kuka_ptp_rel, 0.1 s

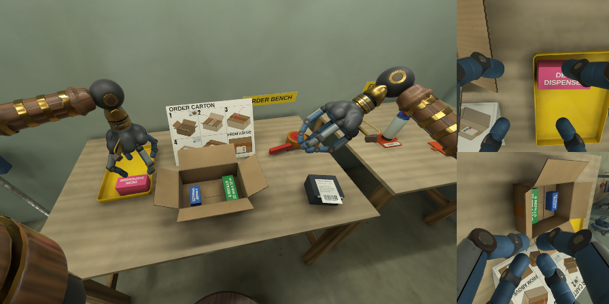R joints 56 77 -71 101 121 -90 -16, 618 -170 304, -24 67 -71, 49 71 50, 19, tips 0 -19 179, 20 0 179, 0 20 179, -20 0 179. L joints 80 95 -90 124 93 -89 18, 527 428 198, -1 3 -100, -90 44 2, 101, tips 0 61 178, 60 0 178, 0 -60 179, -60 0 179. Torso joints 261. Base. Head 9 45. Camera 116 14 729, 70 12 -71, 16 -99 0

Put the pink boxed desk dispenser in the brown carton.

L: PTP_REL {A1 1.81, A2 -1.01, A3 -0.41, A4 -1.55, A5 -0.79, A6 0.32, A7 -3.41}
L: GRIP(112.0)
L: SET_thumb({thumb_x 0.0, thumb_y 5.2, thumb_z 0.0})
L: SET_index({index_x 5.9, index_y 0.0, index_z 0.0})
L: SET_middle({middle_x 0.0, middle_y -6.2, middle_z 0.0})
L: SET_ring({ring_x -6.0, ring_y 0.0, ring_z 0.0})
